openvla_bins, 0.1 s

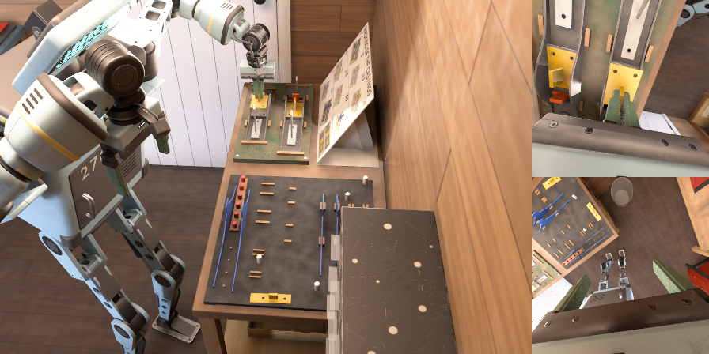R -219 -17 934, 5 71 70, -47 64 -61, 110. L -23 -280 1758, 4 74 67, -99 -4 10, 5. Base. Camera 1124, -5 -71 -70

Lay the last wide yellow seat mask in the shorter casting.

128 128 128 128 128 128 255 128 129 129 128 128 128 0 128 128 128
